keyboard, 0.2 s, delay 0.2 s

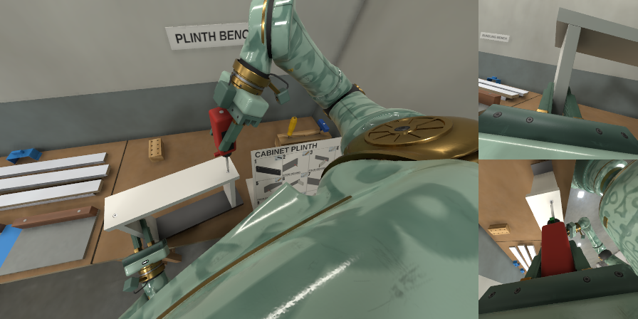R -43 260 248, -45 86 -24, 46 0 -89, 42. L -316 526 127, -40 -38 83, 90 0 44, 18. Base. Head -40 54. Camera 671, 0 81 59, 100 0 0

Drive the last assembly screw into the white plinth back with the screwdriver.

R> r14 x10 L> x18
